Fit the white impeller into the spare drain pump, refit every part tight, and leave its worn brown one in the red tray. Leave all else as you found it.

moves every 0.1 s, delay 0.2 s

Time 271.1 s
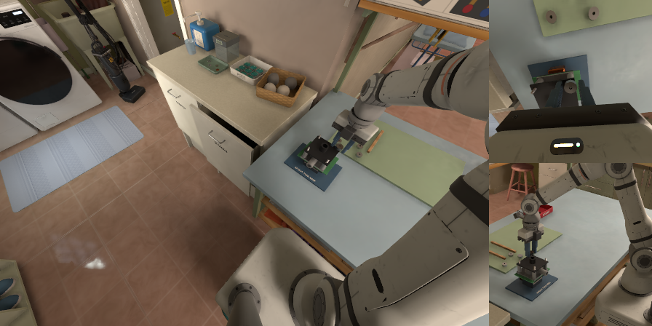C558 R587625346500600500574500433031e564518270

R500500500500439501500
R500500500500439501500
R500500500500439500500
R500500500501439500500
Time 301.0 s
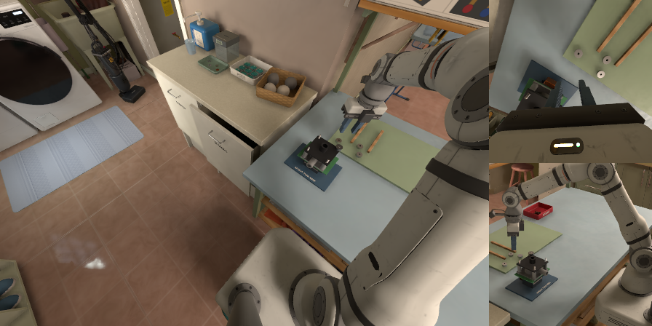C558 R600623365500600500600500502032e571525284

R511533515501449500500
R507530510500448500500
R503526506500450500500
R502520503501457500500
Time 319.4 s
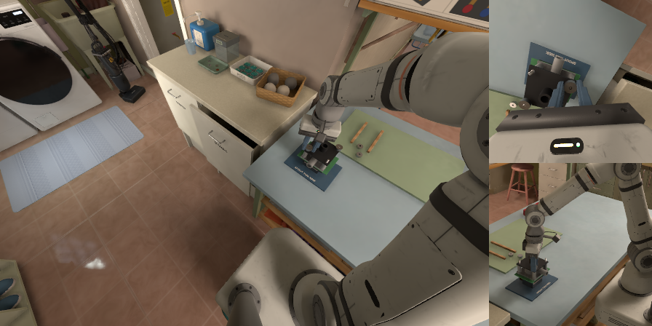C558 R560625345500600500405500530024e555516268

R499500500500560500500
R499500500500562500500
R499500500500562500500
R499500500500562500500
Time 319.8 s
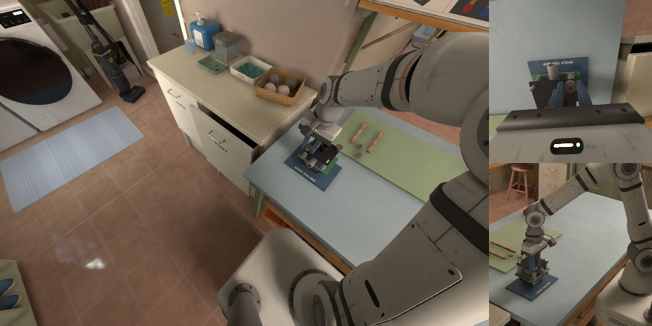C558 R560625345500600500435500576024e555516267

R499500500500562500500
R499500500500562500500
R499500500500562500500
R499500500499561500500
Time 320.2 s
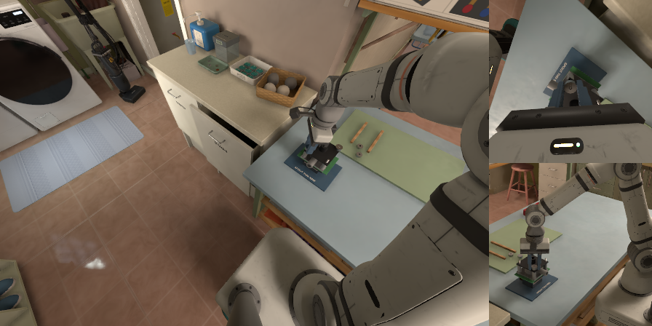C558 R560625345500600500507500600024e555516267

R499500500499561500500
R499500500500562500500
R499500500500562500500
R499500500500562500500
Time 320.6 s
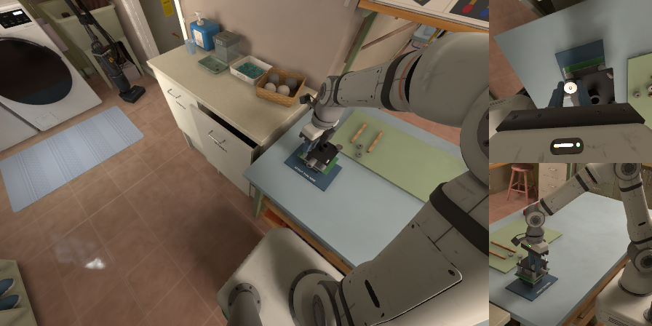C558 R560625345500600500587500549024e555516267

R499500500500562500500
R499500500500562500500
R499500500500561500500
R499500500499561500500
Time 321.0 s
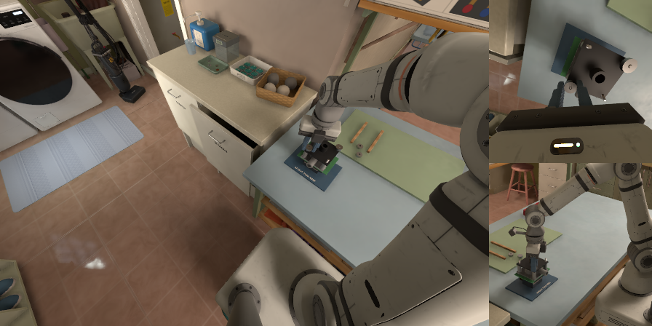C558 R560625345500600500593500462024e555516267

R499500500499562500500
R499500500500562500500
R499500500500562500500
R499500500499562500500
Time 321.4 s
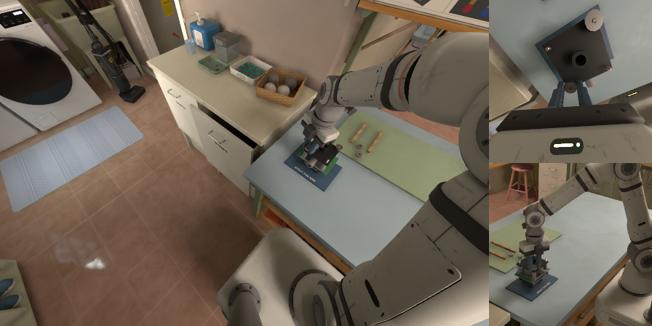C558 R560625345500600500530500404024e555516268

R499500500499562500500
R499500500499561500500
R499500500499561500500
R499500500500558500510
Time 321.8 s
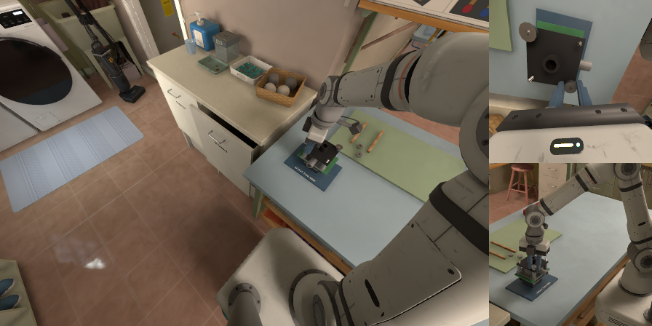C558 R560625345500600500444500417024e555516268

R499500500500538500507
R499500500499512500500
R500500500499479500500
R500500500500453500500
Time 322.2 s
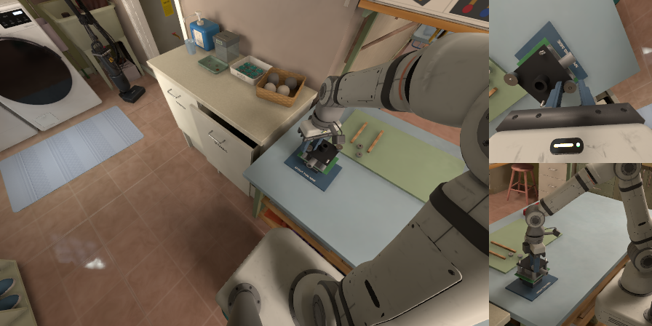C558 R560625345500600500403500474031e555516268

R500500499500441500500
R500499500500439501500
R500500500500439501500
R501500500500439500500
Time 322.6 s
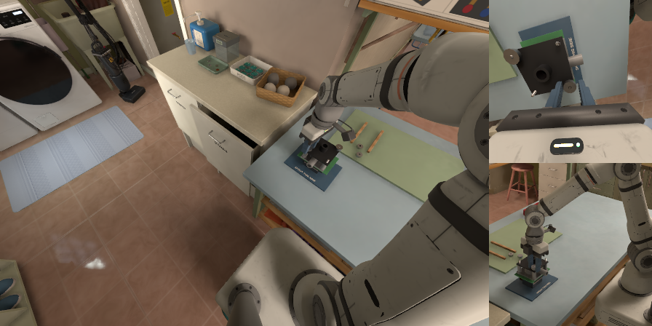C558 R560625345500600500427500431031e555516268

R500500499500439500500
R500499500500439501500
R500500500500439501500
R500500500501439500500
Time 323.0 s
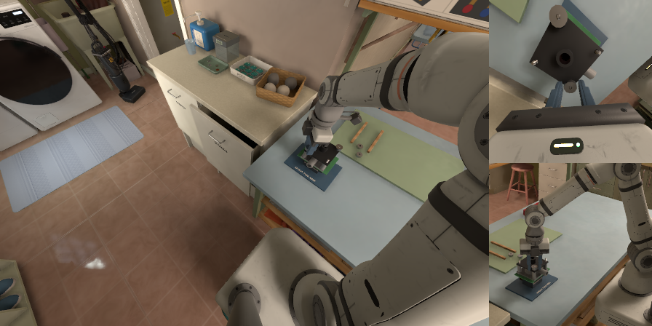C558 R560625345500600499508499400031e555516268

R500500500501439500500
R500499500500439500500
R500500500500439500500
R500500500500439500500
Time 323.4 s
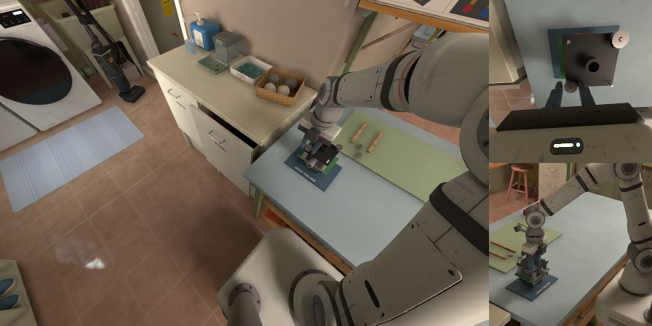C558 R560625345500600500582500443031e555516267

R500500500500439500500
R500499500500439500500
R500500500500439500500
R500500500500439500500
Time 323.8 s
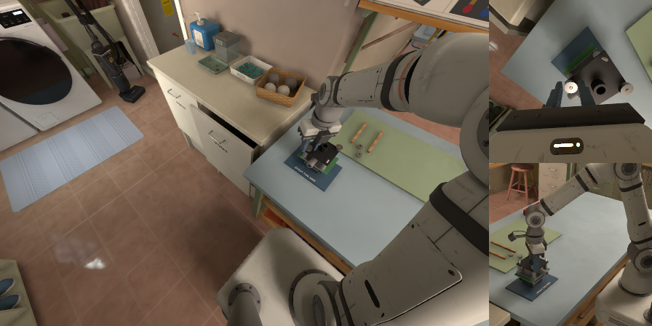C558 R560625345500600500599500517031e555516268

R500500500500439500500
R500500500500439500500
R500500500500439501500
R500500500500439501500
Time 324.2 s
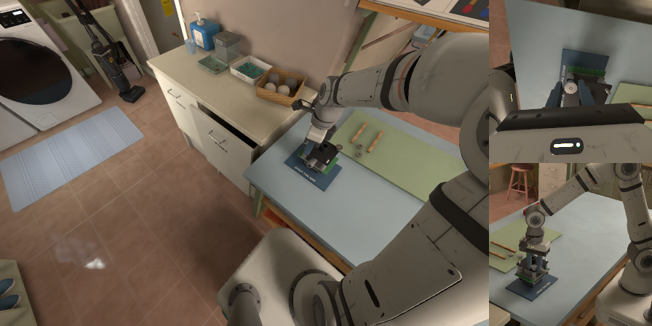C558 R560625345500600500539500592031e555516268

R500500500500439500500
R500499500501439500500
R500499500501439500500
R500500500500443500489
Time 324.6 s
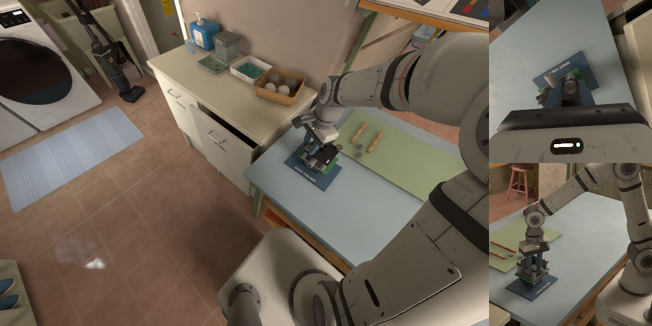C558 R560625345500600500454500589031e555516268

R500500500500463500500
R500500500500485500500
hold
hold
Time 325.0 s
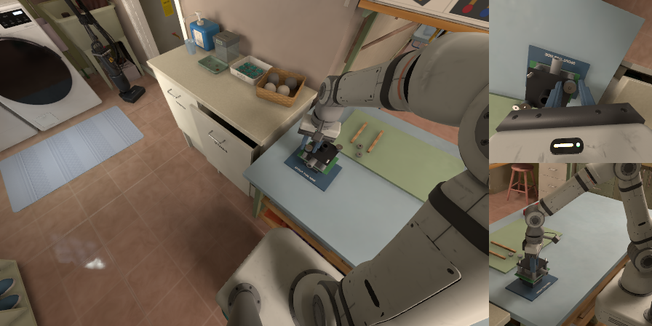C558 R560625345500600500407500536031e555516268

hold
hold
R499500500500525500500
R499500500500549500500
R499500500500561500500
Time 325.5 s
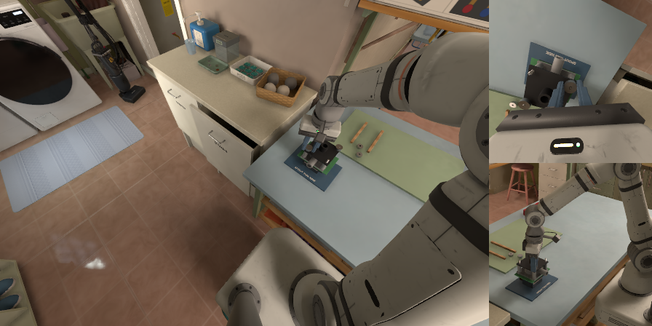C558 R560625345500600500405500530024e555516268

R499500500500562500500
R499500500500562500500
R499500500500562500500
R499500500500562500500
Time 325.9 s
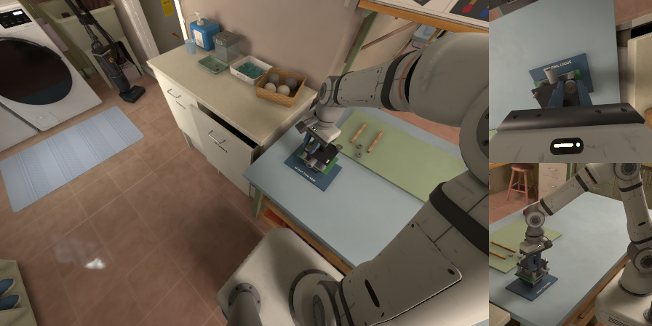C558 R560625345500600500453500588024e555516268

R499500500500562500500
R499500500500562500500
R499500500500563500500
R499500500499563500500
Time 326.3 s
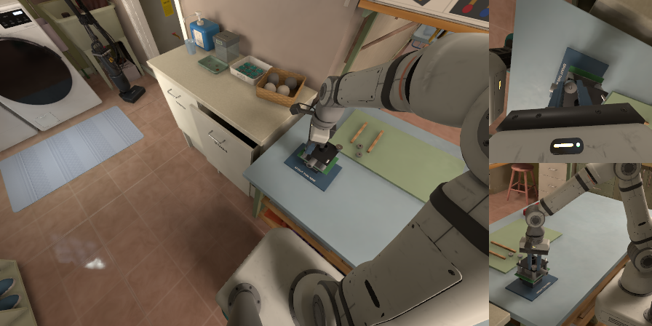C558 R560625345500600500538500592024e555516267

R499500500499562500500
R499500500500562500500
R499500500500562500500
R499500500500562500500
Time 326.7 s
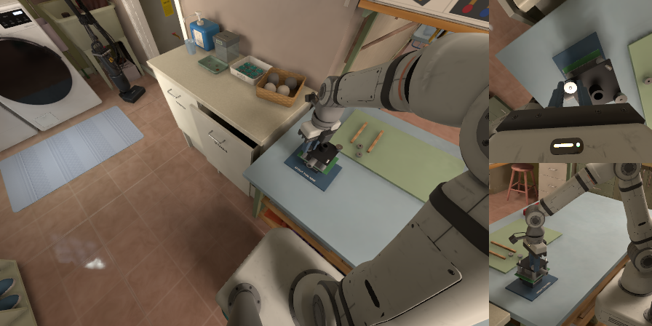C558 R560625345500600500596500528024e555516268

R499500500500562500500
R499500500500561500500
R499500500499561500500
R499500500499562500500
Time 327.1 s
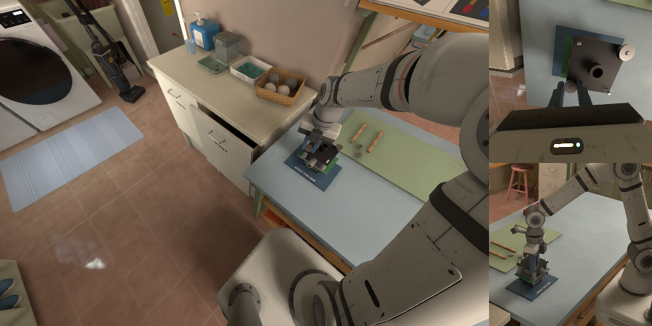C558 R560625345500600500582500443024e555516268

R499500500499562500500
R499500500500562500500
R499500500499562500500
R499500500499562500500
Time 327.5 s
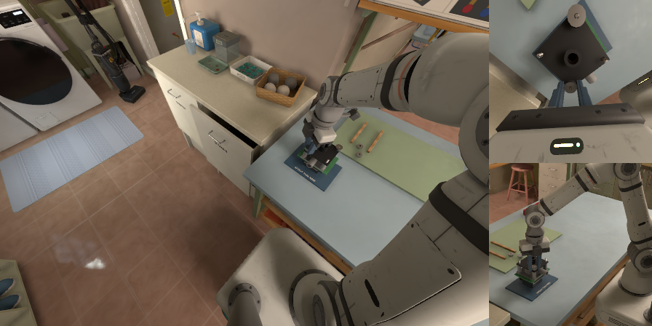C558 R560625345500600500508500400024e555516268

R499500500499562500500
R499500500499561500500
R499500500499557500510
R499500500500538500507
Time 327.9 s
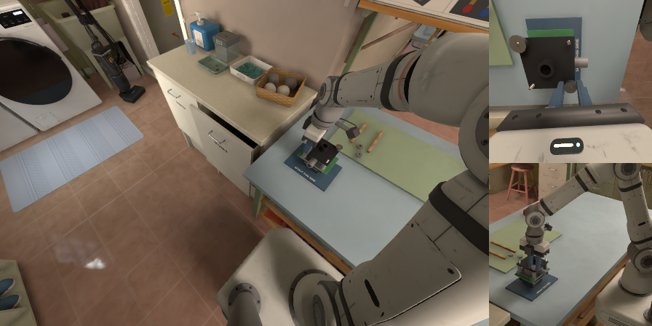C558 R560625345500600500435500424024e555516268

R499500500500512500500
R500500499500479500500
R500500500500453500500
R500500500500441500500
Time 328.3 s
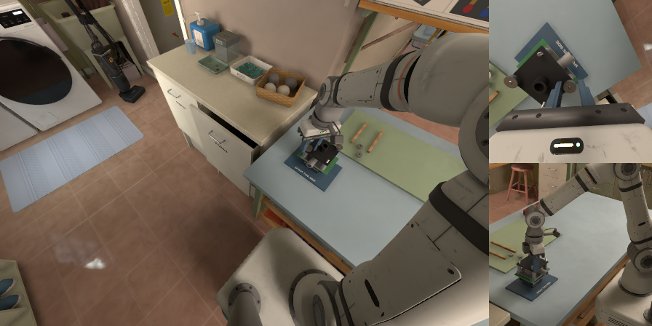C558 R560625345500600500402500478031e555516268

R500499500500439500500
R500499500500439500500
R500500500500439501500
R500500500500439501500
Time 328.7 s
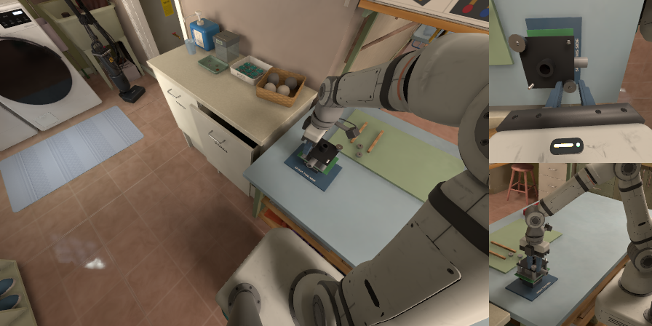C558 R560625345500600500445500417031e555516268

R501500500500439500500
R500500500500439500500
R500500500500439500500
R500500500500439500500
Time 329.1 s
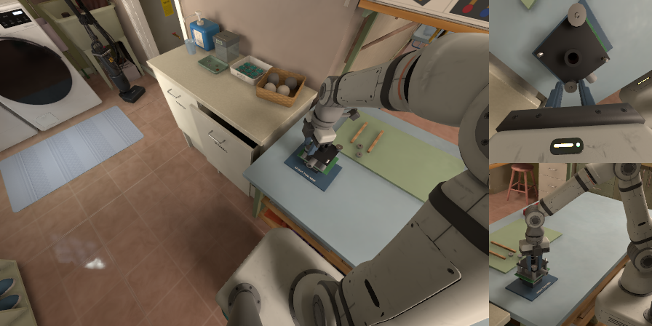C558 R560625345500600500519500402031e555516268

R500500499500439500500
R500500500500439500500
R500500500500439500500
R500499500500439500500
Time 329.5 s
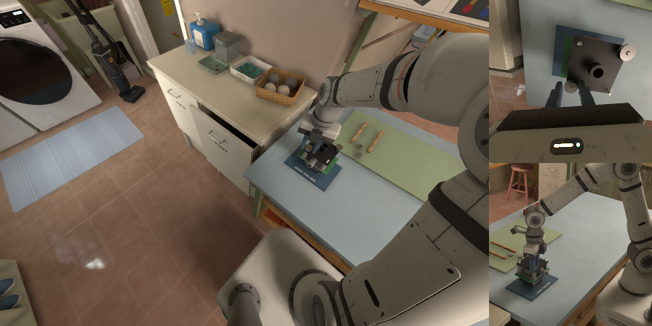C558 R560625345500600500588500453031e555516268

R500499500500439501500
R500500500500439501500
R500500500500439500500
R500500500501439500500
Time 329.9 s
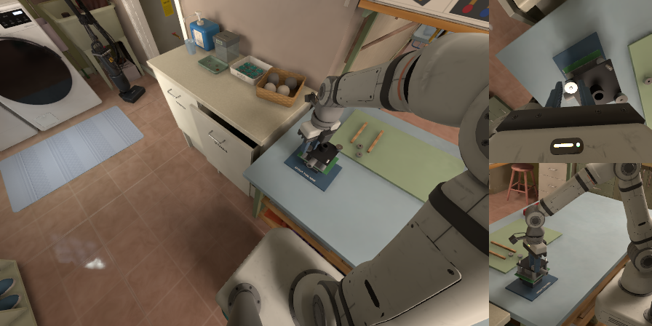C558 R560625345500600500588500548031e555516268

R500500500501439500500
R500500500500439500500
R500500500500439500500
R500500500500439500500
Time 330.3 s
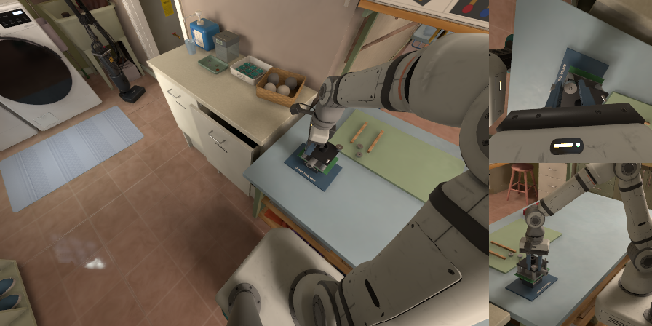C558 R560625345500600500518500598031e555516268

R500500499500439500500
R500499500500439500500
R500499500500443501489
R500500500500463501500
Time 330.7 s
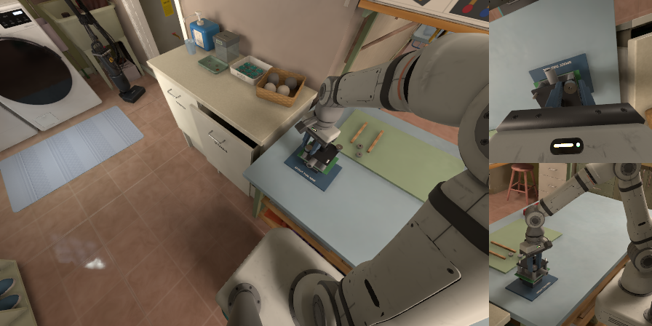C558 R560625345500600500435500576031e555516268

R500500500500485500500
hold
hold
hold
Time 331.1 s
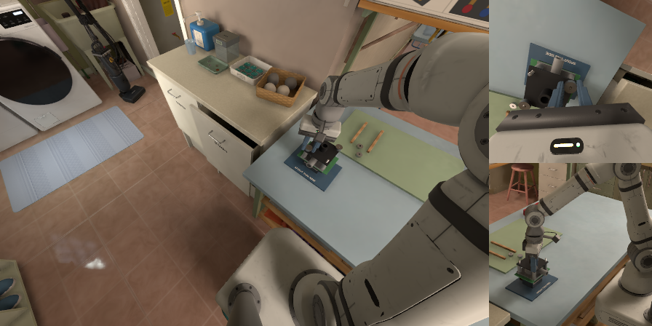C558 R560625345500600499405500530024e555516268

hold
R499500500500525500500
R499500500500550500500
R499500500500561500500
R499500500500562500500
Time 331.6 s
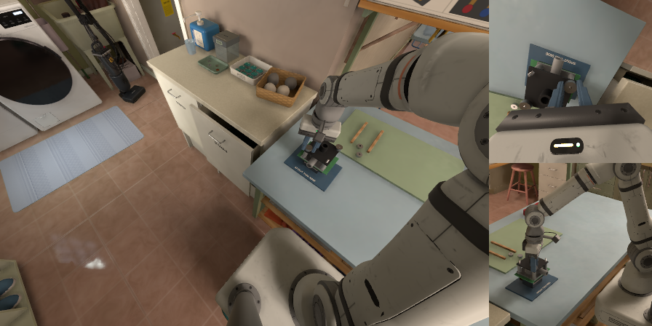C558 R560625345500600500409500541024e555516268

R499500500500562499500
R499500500500562499500
R499500500500562500500
R499500500500562500500
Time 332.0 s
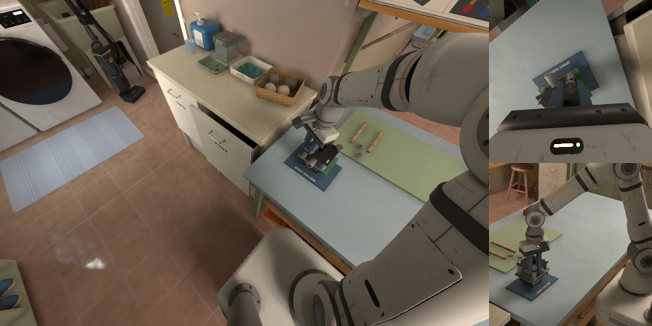C558 R560625345499600500474500596024e555516268

R499500500500562500500
R499500500500562500500
R499500500500562500500
R499500500500562500500
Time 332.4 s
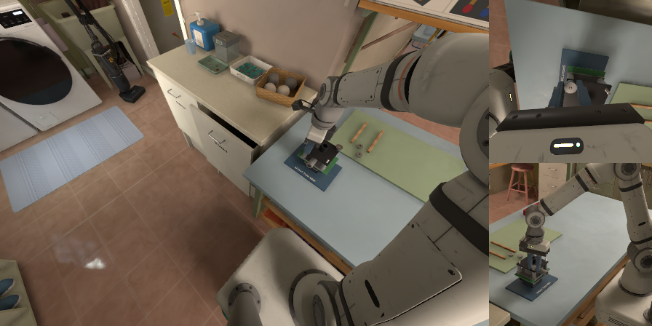C558 R560625345500600500558500581024e555516268

R499500500500562500500
R499500500499562500500
R499500500499562500500
R499500500500562500500
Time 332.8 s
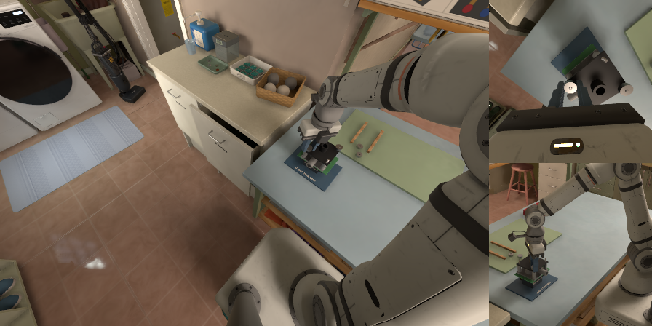C558 R560625345500600500600500506024e555516268

R499500500500562500500
R499500500500562500500
R499500500500562500500
R499500500499562500500
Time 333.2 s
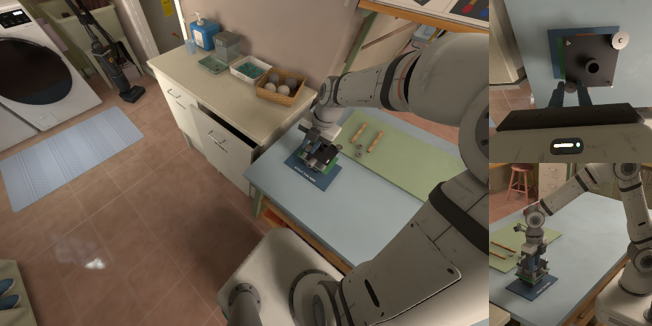C558 R560625345500600500568500426024e555516268

R499500500499562500500
R499500500499562500500
R499500500500561500500
R499500500500561500500
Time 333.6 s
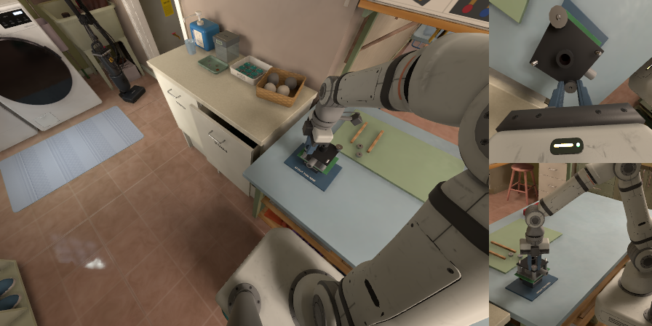C558 R560625345500600500485500401024e555516268

R499500500499562500500
R499500500499558500510
R499500500500538500507
R499500500500512500500
